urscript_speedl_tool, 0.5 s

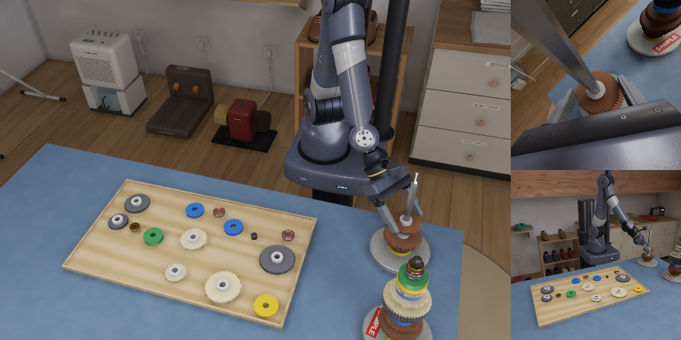R 308 893 767, 43 70 -57, -80 0 -60, 74. Base. Camera 1017, -4 68 73, 100 6 0

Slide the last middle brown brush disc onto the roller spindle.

speedl(in_tool([-0.040, 0.001, 0.039, 0.00, 0.00, 0.00]), a=5)
rq_move(107)
set_base([0.000, 0.000, 0.000])
